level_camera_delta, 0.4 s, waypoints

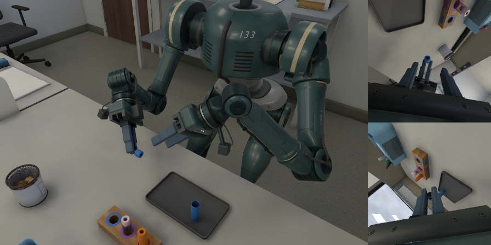R -142 511 544, 21 54 -81, 28 76 58, 10. L -53 462 518, -80 60 2, -50 -64 -58, 50. Base. Camera 1377, 0 61 79, 100 0 0

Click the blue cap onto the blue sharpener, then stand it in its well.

R494499502503509490490 L493506501510492502500 B500500500
